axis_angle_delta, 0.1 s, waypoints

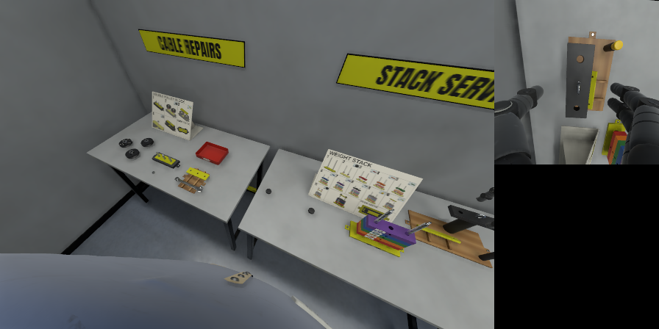R 867 -779 205, -1 0 -100, -100 0 1, 120, tips 0 -72 177, 15 70 178, -15 70 178. Base. Camera 129 24 883, 59 29 -75, 43 -90 -1

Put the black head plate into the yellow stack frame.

position: 0.2 0.0 -1.1; rotation: 0.79 0.61 -0.06 0.3; gripper: 11.9; thumb: 0.0 0.0 0.0; index: 0.0 0.0 0.0; middle: 0.0 0.0 0.0
base: 0.0 0.1 0.0
